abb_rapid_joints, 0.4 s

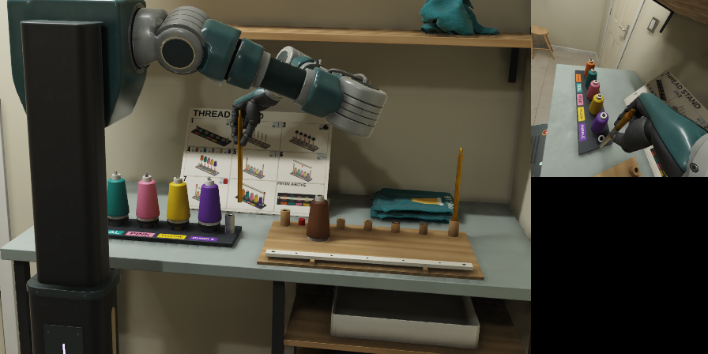R joints 21 68 -22 115 98 -68 -19, 423 -208 255, -19 18 -96, 61 79 3, 2, tips 15 34 124, 16 56 125, 7 45 62, -10 42 56, -22 42 51. Torso joints 831. Base. Camera -1196 -501 602, 96 14 -26, 15 -99 2
MoveAbsJ [21.4,68.2,-22.0,114.6,98.5,-67.7,-19.3], vmax, fine, tool0;
g_MoveTo 1.7;
Set_thumb [15.3,33.8,124.0];
Set_index [16.1,55.6,125.2];
Set_middle [6.7,45.3,62.4];
Set_ring [-10.3,41.9,56.3];
Set_little [-22.0,42.2,51.0];
Set_torso [831.3];
Set_base [0.0,0.0,0.0];

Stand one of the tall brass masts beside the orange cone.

MoveAbsJ [22.7,64.5,-27.0,130.7,85.5,-65.5,1.2], vmax, fine, tool0;
g_MoveTo 0.0;
Set_thumb [16.1,43.6,121.1];
Set_index [17.7,45.6,121.7];
Set_middle [6.7,45.4,62.4];
Set_ring [-10.5,42.1,56.2];
Set_little [-21.3,41.3,51.6];
